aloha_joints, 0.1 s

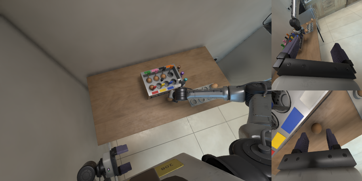R joints 33 64 -87 108 29 -58 -75, 333 -378 103, 19 -15 -97, -62 -79 0, 53. L joints -45 3 -2 139 81 -92 60, 112 65 311, -8 -98 -18, -82 16 -54, 94. Torso joints 560. Base. Camera 211 -19 902, 32 -12 -94, -36 -93 0
[-0.782, 0.052, -0.030, 2.424, 1.410, -1.602, 1.051, 1.00, 0.573, 1.111, -1.516, 1.880, 0.498, -1.008, -1.302, 0.56, 0.560, 0.000, 0.000, 0.000]

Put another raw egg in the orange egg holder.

[-0.782, 0.052, -0.030, 2.423, 1.410, -1.602, 1.051, 1.00, 0.563, 1.094, -1.519, 1.849, 0.489, -0.989, -1.300, 0.56, 0.560, 0.000, 0.000, 0.000]
